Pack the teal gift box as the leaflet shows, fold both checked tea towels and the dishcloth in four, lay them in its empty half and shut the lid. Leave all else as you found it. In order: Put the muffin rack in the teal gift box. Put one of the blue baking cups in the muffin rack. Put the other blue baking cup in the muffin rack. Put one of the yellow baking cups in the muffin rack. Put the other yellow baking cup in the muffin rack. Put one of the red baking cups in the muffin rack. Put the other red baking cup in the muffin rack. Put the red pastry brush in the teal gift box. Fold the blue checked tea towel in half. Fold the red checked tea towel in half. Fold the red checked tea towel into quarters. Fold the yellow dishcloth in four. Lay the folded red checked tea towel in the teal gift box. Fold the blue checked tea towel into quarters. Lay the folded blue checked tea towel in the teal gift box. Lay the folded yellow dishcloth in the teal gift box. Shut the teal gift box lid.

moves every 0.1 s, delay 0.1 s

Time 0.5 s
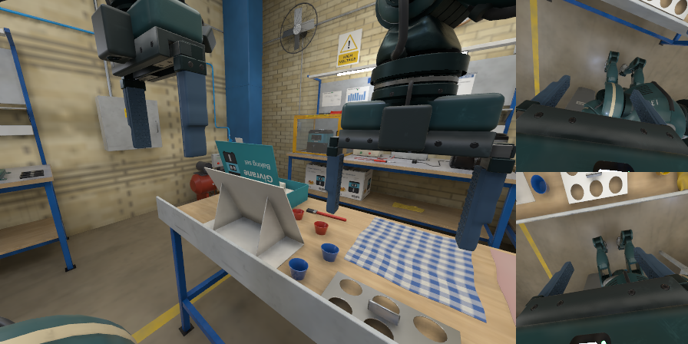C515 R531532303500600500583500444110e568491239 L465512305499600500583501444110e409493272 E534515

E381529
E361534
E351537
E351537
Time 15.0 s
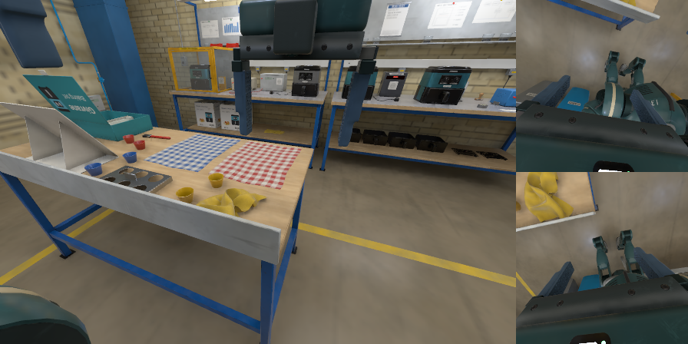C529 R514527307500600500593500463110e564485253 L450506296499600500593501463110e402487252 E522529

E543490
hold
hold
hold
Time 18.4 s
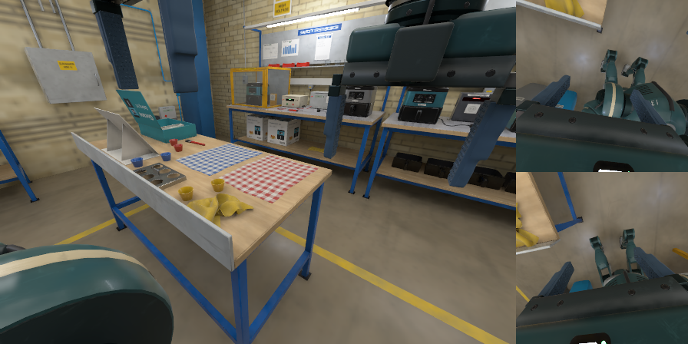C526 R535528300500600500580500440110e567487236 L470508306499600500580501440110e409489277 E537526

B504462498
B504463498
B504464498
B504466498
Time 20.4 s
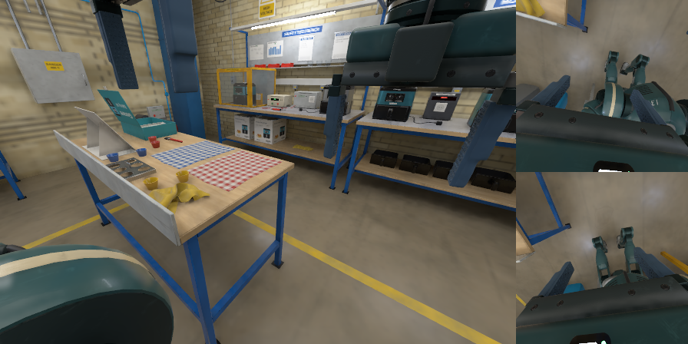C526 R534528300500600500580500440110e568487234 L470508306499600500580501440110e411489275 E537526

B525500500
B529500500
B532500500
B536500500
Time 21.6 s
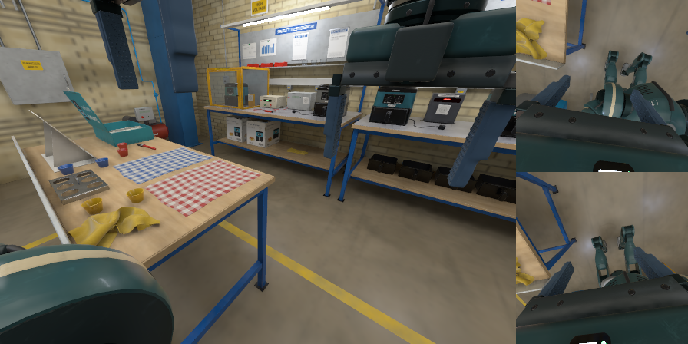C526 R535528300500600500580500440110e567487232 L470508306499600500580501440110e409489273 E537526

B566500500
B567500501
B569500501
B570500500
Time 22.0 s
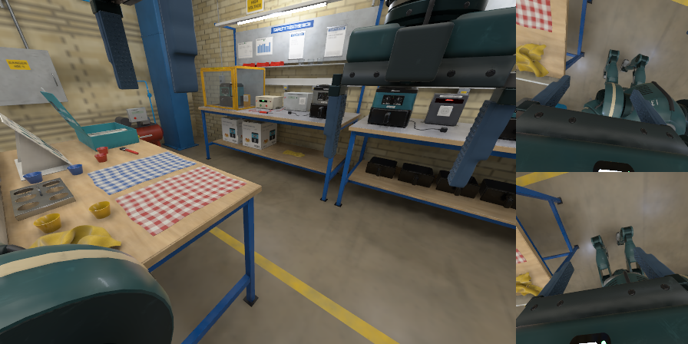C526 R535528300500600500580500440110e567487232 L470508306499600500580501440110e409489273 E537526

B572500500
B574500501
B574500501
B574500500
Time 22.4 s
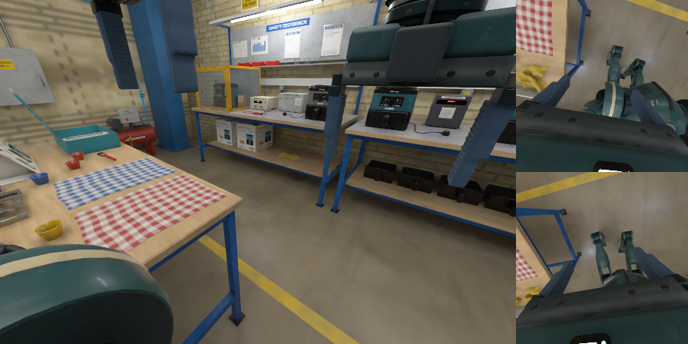C526 R534528300500600500580500440110e566487232 L470508306499600500580501440110e409489273 E537526

B575500500
B575500501
B574500501
B574500501
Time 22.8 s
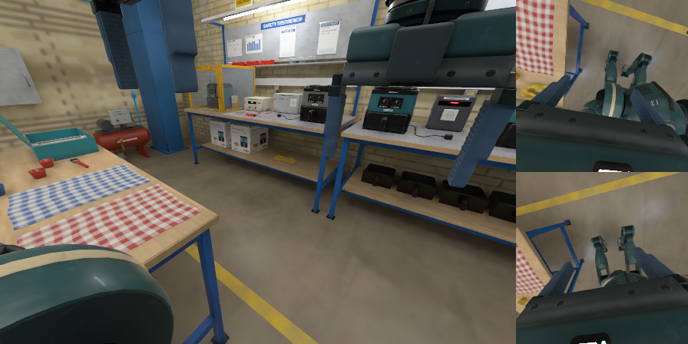C526 R534528300500600500580500440110e566487231 L470508306499600500580501440110e409489273 E537526

B573500500
B572500500
B570500500
B569500501
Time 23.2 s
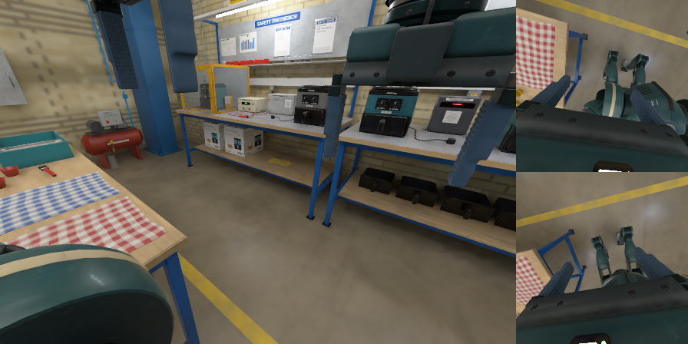C526 R534528300500600500580500440110e567487232 L470508306499600500580501440110e409489273 E537526

B567500501
B565500501
B562500500
B560500500
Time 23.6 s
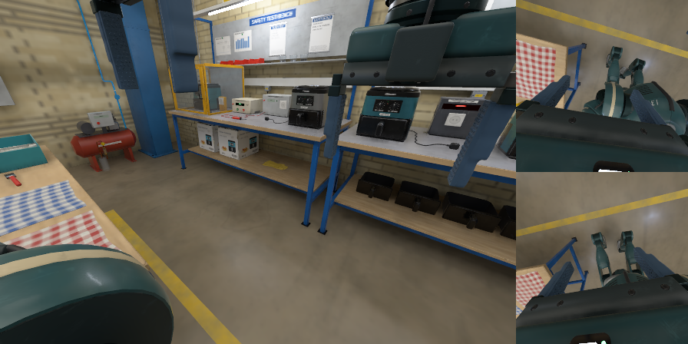C526 R535528300500600500580500440110e569487235 L470508306499600500580501440110e411489276 E537526

B557500500
B554500501
B550500501
B547500500
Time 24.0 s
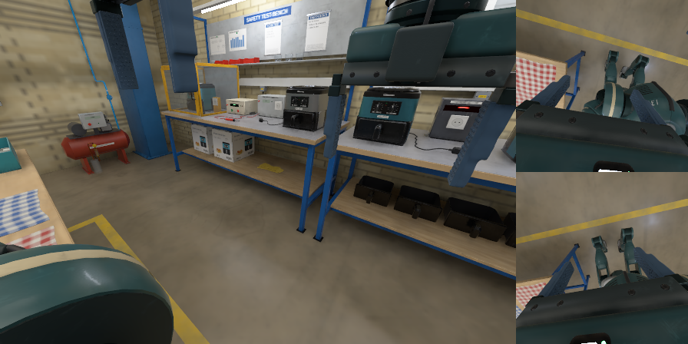C526 R534528300500600500580500440110e567487233 L470508306499600500580501440110e410489274 E537526

B543500500
B540500500
B536500500
B532500500
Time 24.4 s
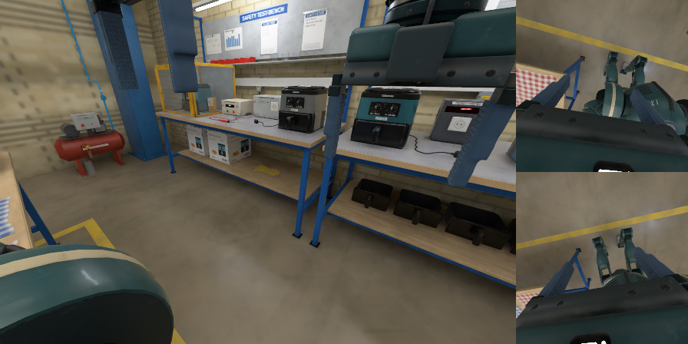C526 R534528300500600500580500440110e569487235 L470508306499600500580501440110e411489276 E537526

B528500501
B523500501
B519500500
B514500500
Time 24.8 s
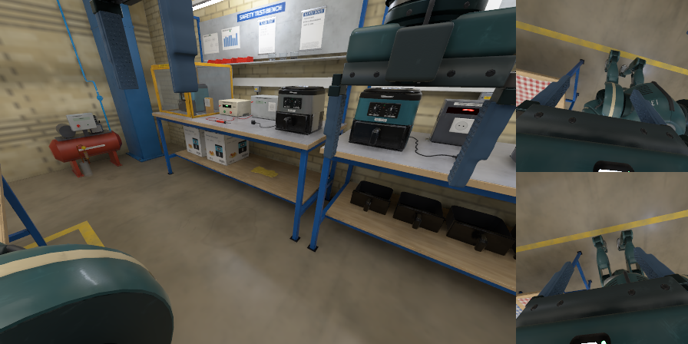C526 R534528300500600500580500440110e569487235 L470508306499600500580501440110e411489276 E537526

B510500500
B505500500
B503500501
B505500505
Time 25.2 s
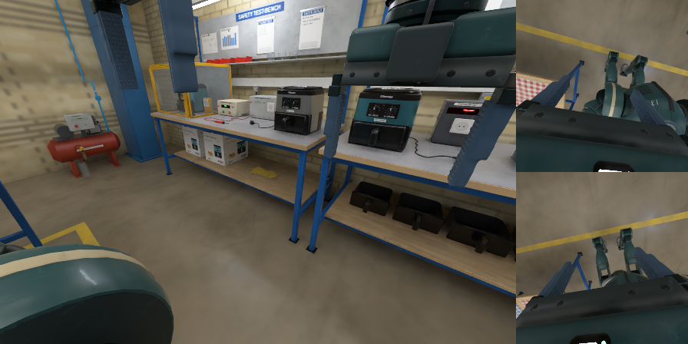C526 R534528300500600500580500440110e569487235 L470508306499600500580501440110e411489276 E537526

B510500512
B517500519
B523501525
B529501531
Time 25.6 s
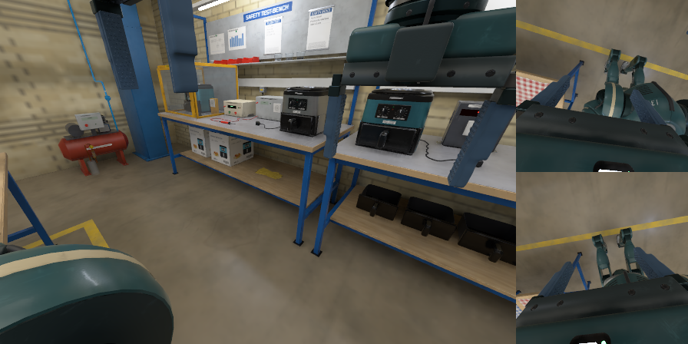C525 R534528300500600500580500440110e568487233 L470508306499600500580501440110e411489276 E537526

B534501537
B539501543
B543502548
B548503554
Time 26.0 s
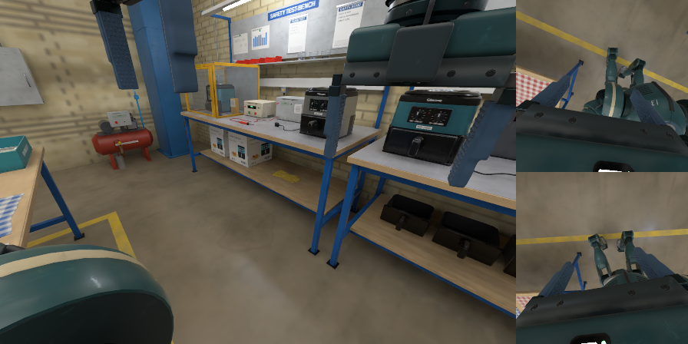C525 R535528300500600500580500440110e568487232 L470508306499600500580501440110e411489276 E537526

B553503559
B557503563
B560504566
B563504570
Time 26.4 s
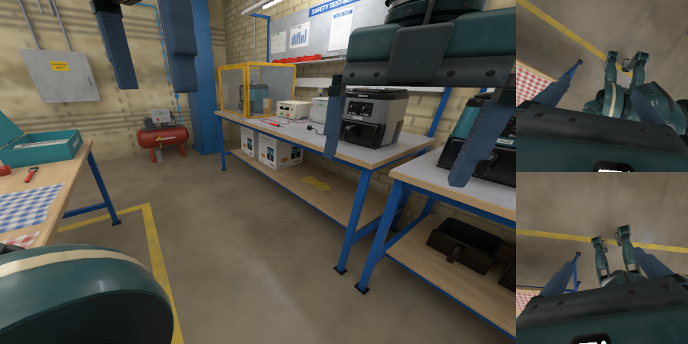C525 R534528300500600500580500440110e567487230 L470508306499600500580501440110e410489276 E537526

B565504574
B568505576
B570506579
B571505580
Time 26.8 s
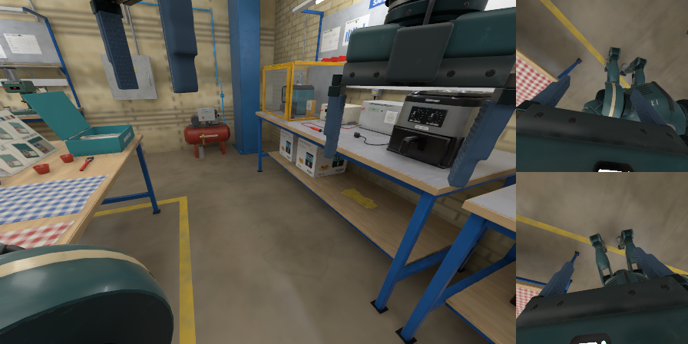C525 R534528300500600500580500440110e567487230 L470508306499600500580501440110e410489276 E537526

B572505581
B573505581
B573506581
B572506581
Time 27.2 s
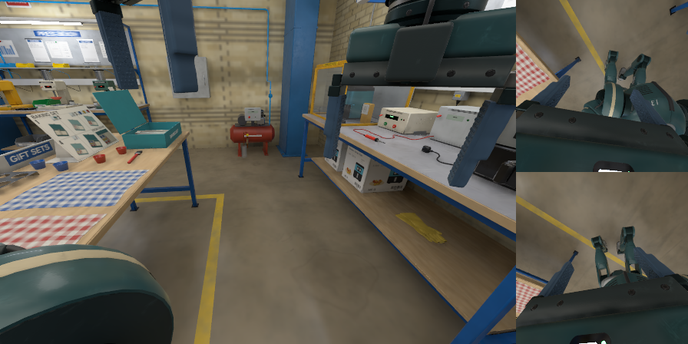C526 R534528300500600500580500440110e569487235 L470508306499600500580501440110e411489276 E537526

B572505580
B570505578
B568505576
B565504573
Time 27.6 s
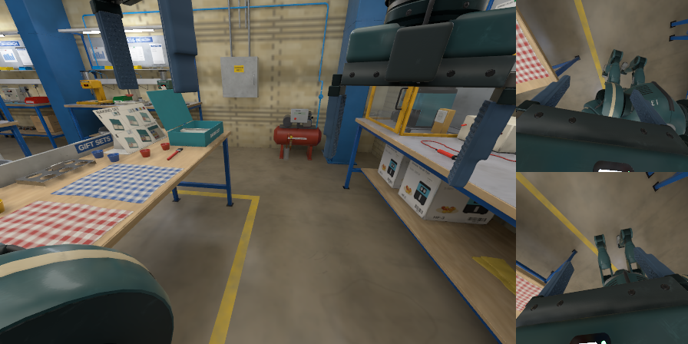C526 R534528300500600500580500440110e569487235 L470508306499600500580501440110e411489276 E537526

B563504570
B559504566
B556503562
B552503558
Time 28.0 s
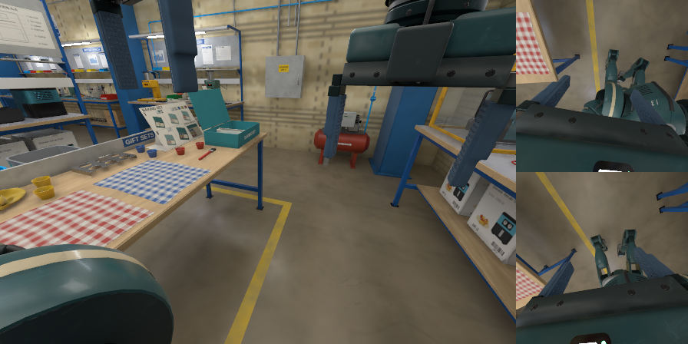C526 R535528300500600500580500440110e569487235 L470508306499600500580501440110e411489276 E537526

B547502553
B543502548
B538501543
B533501537
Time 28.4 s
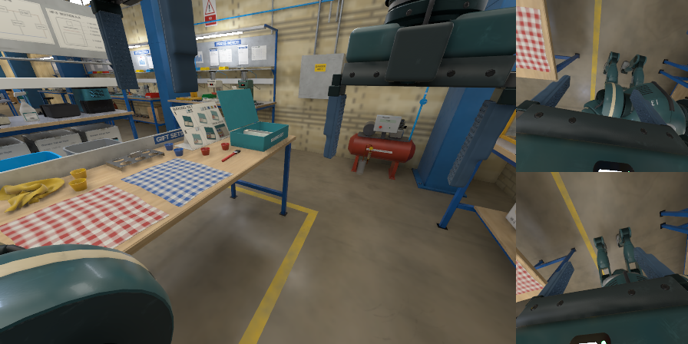C526 R534528300500600499580500440110e569487235 L470508306499600500580501440110e411489276 E537526

B527501530
B522501524
B516500518
B510500511
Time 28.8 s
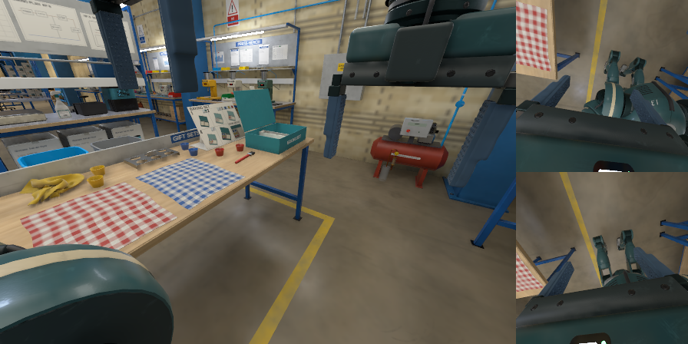C526 R534528300500600499580500440110e568487234 L470508306499600500580501440110e411489276 E537526

B504500505
hold
hold
hold
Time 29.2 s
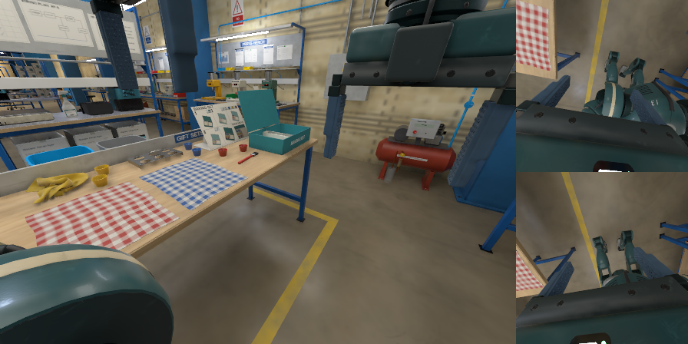C526 R534528300500600500580500440110e569487235 L470508306499600500580501440110e411489276 E537526

hold
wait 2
R500499500 L500499500
R500495500e500495500 L500495500e500495500
R500488500e500487500 L500488500e500488500
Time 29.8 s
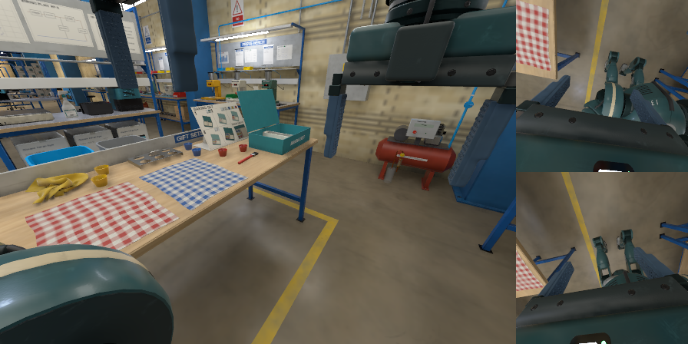C526 R535528300500600500580500440110e569487235 L469508306499600500580501440110e411489276 E537526

R500481500e500481500 L500482500e500481500
R500477500e499479500 L500477500e501478500
R500475500e499479501 L500474500e502478500
R500477500e499480500 L500477500e501479500
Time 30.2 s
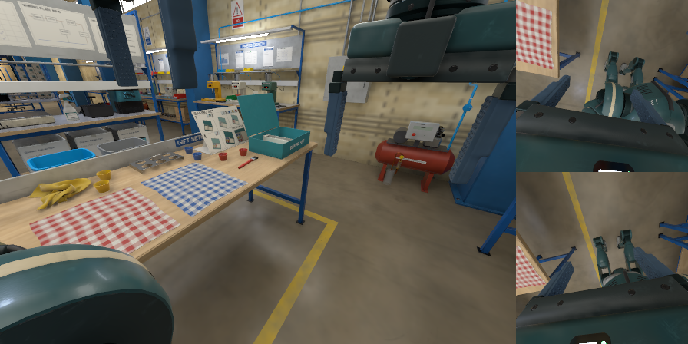C526 R535527300500600500580500440110e569488235 L469507306499600500580501440110e412489276 E537526

R500480500e500480500 L500480500e500480500
R500480500e500480500 L500480500e500480500
R500480500e500480500 L500479500e500480500
R500480500e500480500 L500480500e500480500
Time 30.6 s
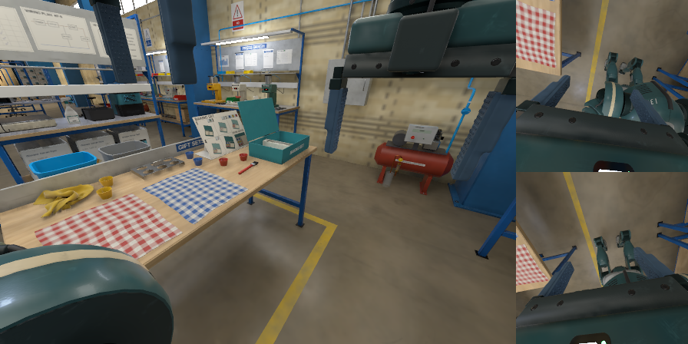C526 R535526300500600500580500440110e568488235 L469506306499600500580501440110e412489276 E537526

R500480500e500480500 L500480500e500480500
R500481500e500480500 L500481500e500480500
R500480500e500480500 L500480500e500480500
R500480500e500480500 L500481500e500480500
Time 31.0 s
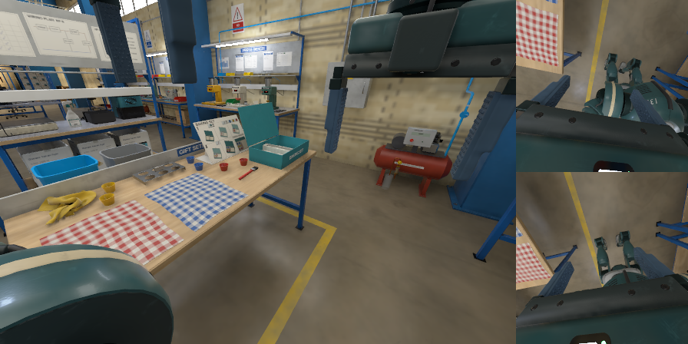C526 R535526300500600500580500440110e568488235 L469506306499600500580501440110e412489276 E537526

R500480500e500480500 L500480500e500480500
R500482500e501480500 L500481500e499480500
R500485500e502480500 L500485500e498481500
R500491500e502485500 L500491500e497487500
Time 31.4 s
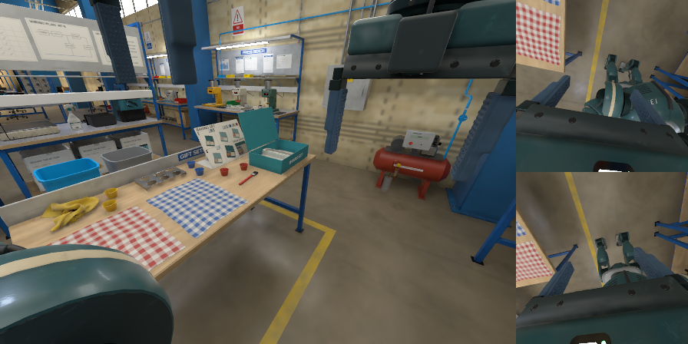C526 R534527300500600500580500440110e568488235 L469506306499600500580501440110e412489276 E537526

hold
hold
hold
hold
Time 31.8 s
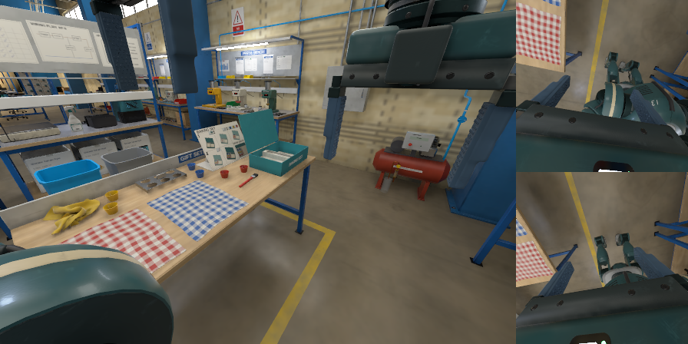C526 R535528300500600500580500440110e569487235 L469508306499600500580501440110e411489276 E537526

hold
R500499500 E495502
E477506
E447513
E413521
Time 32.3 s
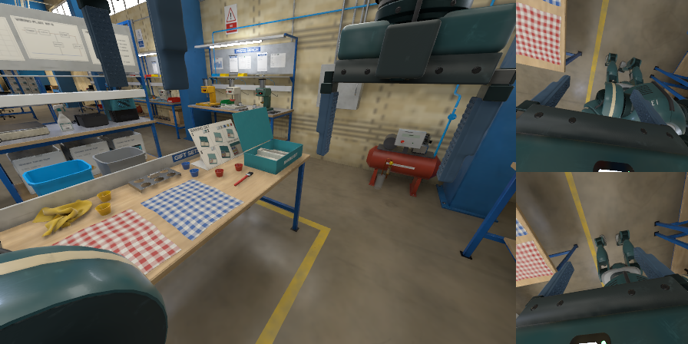C526 R531528302500600500583500444110e568486238 L465507304499600500583501444110e409488271 E534527

E384528
E365532
E360533
E368531
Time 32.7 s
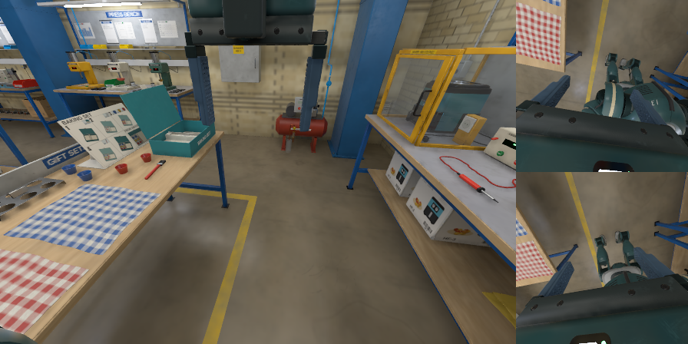C533 R491525308500600500600500491110e555484270 L433505279499600500600501491110e399485223 E506533

E389526
E421519
hold
hold
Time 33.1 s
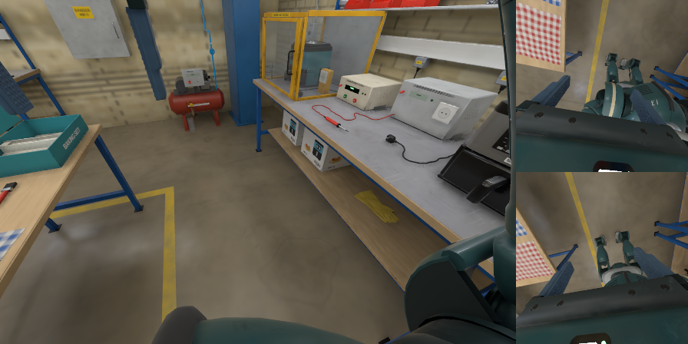C539 R456522296500600500593500536110e529481291 L416502244499600499593501536110e411483179 E479540

hold
hold
hold
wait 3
B503498504
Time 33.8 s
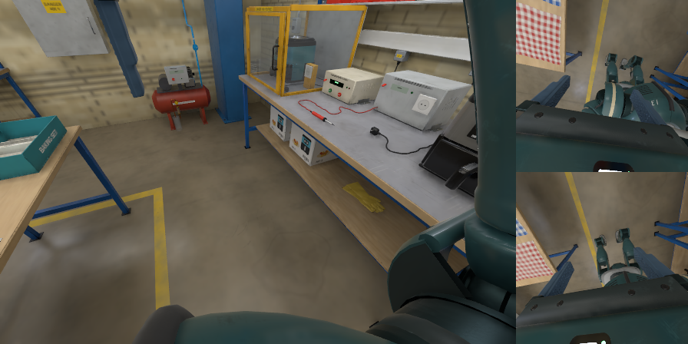C540 R453522295500600500592500540110e527481292 L416502241499600499592501540110e413483176 E477540

B508495509
B513493515
B517490520
B522488525
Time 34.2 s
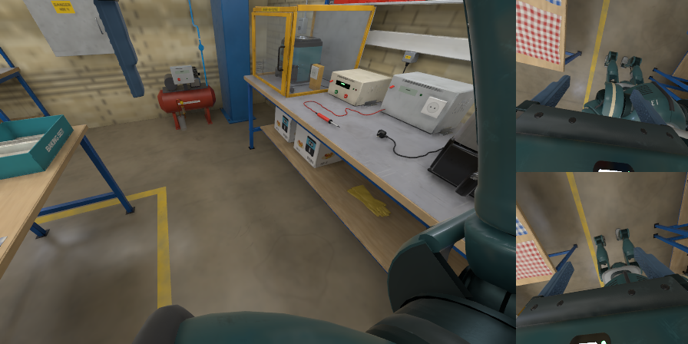C540 R453522295500600500592500540110e527481291 L416502241499600499592501540110e412483175 E477540

B526486529
B530484534
B534481539
B538479544
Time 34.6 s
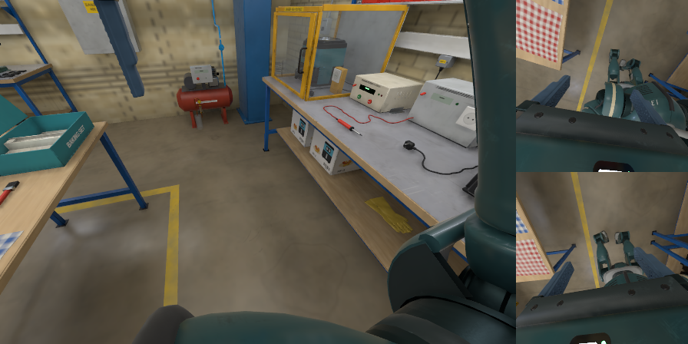C540 R453522295500600500592500540110e528481290 L416502241499600500592501540110e412483175 E477540

B542477548
B546476552
B549475556
B552473559
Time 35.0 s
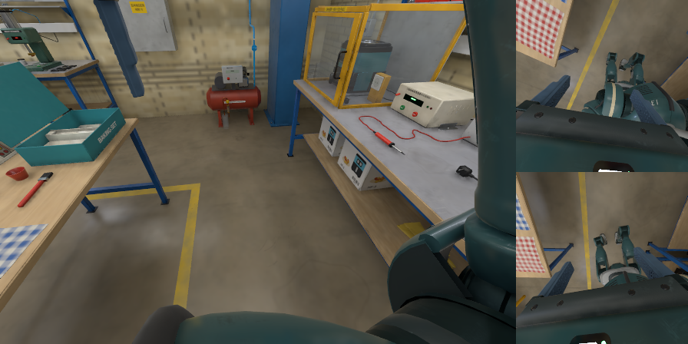C540 R453522295500600500592500540110e528481289 L416502241499600500592501540110e411483175 E477540

B555471562
B558470565
B560470568
B562469569
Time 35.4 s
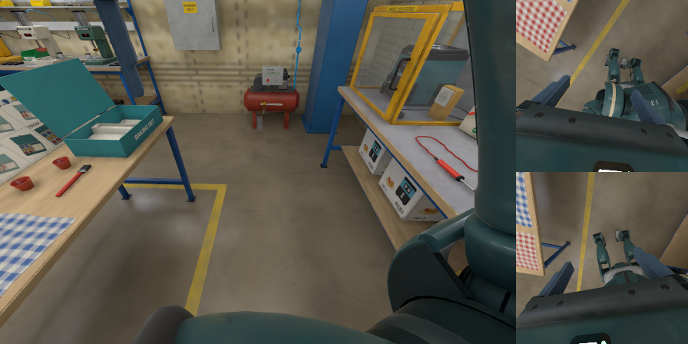C540 R453522295500600500592500540110e527481292 L416502241499600500592501540110e413483176 E477540

B563468571
B564468572
B565468573
B566467575
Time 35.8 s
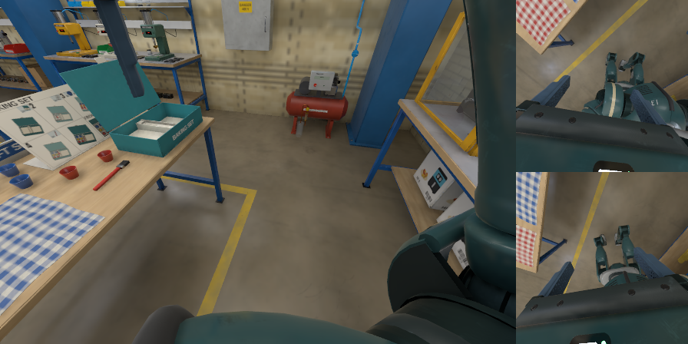C540 R453522295500600500592500540110e528481287 L416502241499600499592501540110e411483174 E477540

B566467575
B566467574
B566467573
B565467573
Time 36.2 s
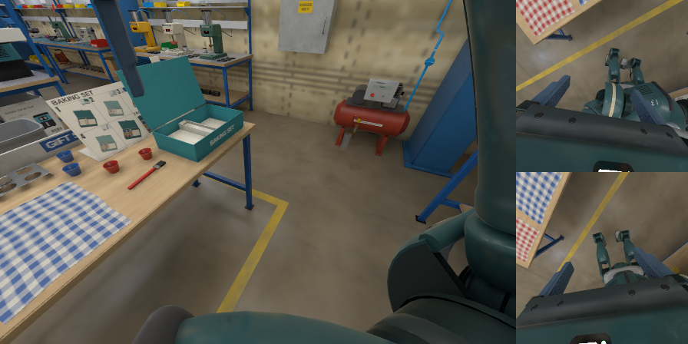C540 R453522295500600500592500540110e528481287 L416502241499600500592501540110e411483174 E477540

B563468572
B562469570
B560470567
B558470565
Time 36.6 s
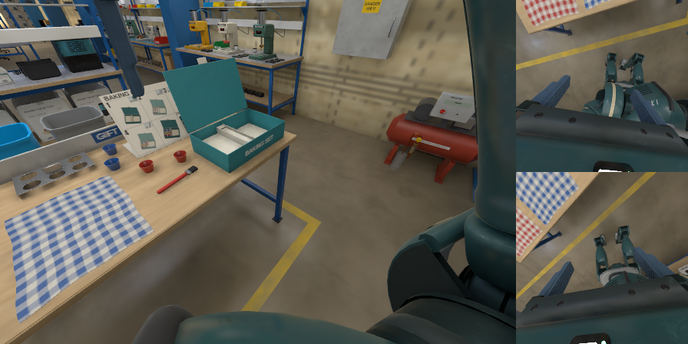C540 R453522295500600500592500540110e528481288 L416502241499600499592501540110e411483174 E477540

B555471563
B552473559
B549475556
B546476552
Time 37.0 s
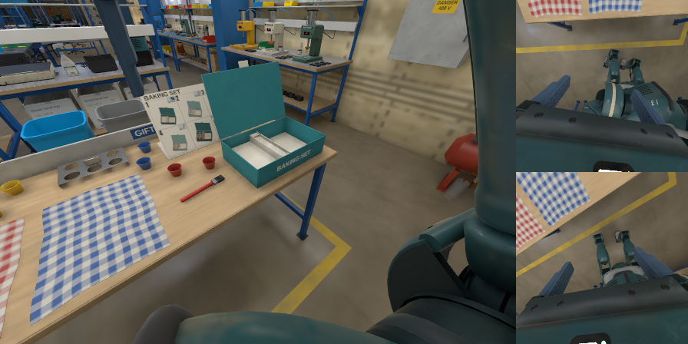C540 R453522295500600500592500540110e527481292 L416502241499600499592501540110e413483176 E477540

B542477549
B539479544
B535481540
B531483535
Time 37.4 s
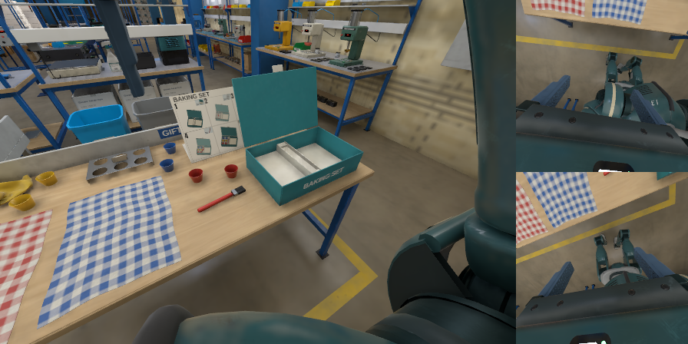C540 R453522295500600500592500540110e527481289 L416502241499600499592501540110e412483175 E477540

B527485531
B522488526
B517490521
B513492515
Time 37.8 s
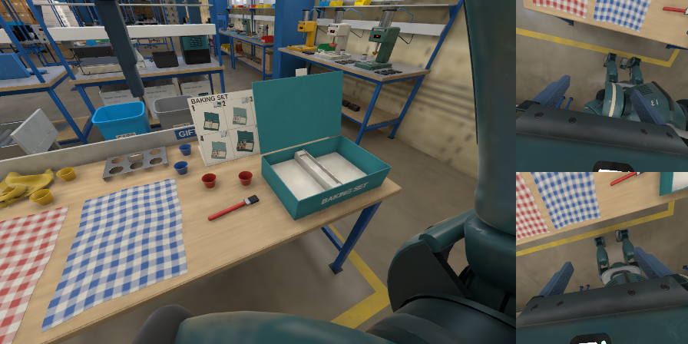C540 R453522295500600500592500540110e527481291 L416502241499600499592501540110e412483175 E477540

B509495510
hold
hold
hold
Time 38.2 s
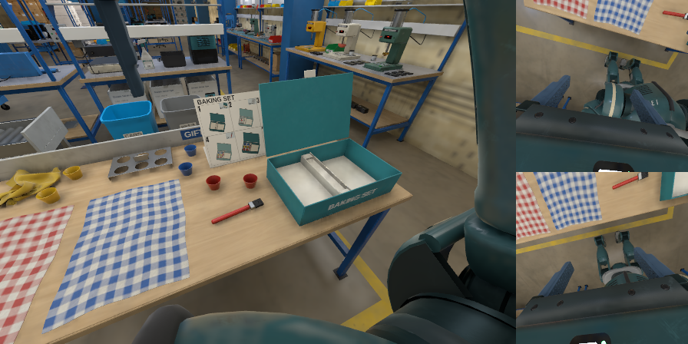C540 R453522295500600500592500540110e527481292 L416502241499600499592501540110e413483175 E477540

hold
hold
hold
hold
